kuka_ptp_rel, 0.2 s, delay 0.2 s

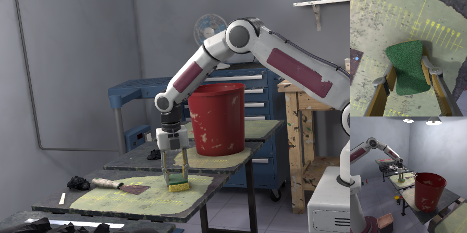R joints 6 49 81 -7 47 55, 635 -91 28, 5 -9 -99, -83 -55 1, 47. Camera -101 1390 557, 43 -88 -19, -90 -42 -10

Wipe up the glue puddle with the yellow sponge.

PTP_REL {A1 -2.54, A2 -2.60, A3 5.62, A4 -0.54, A5 -2.78, A6 3.17}
GRIP(45.4)
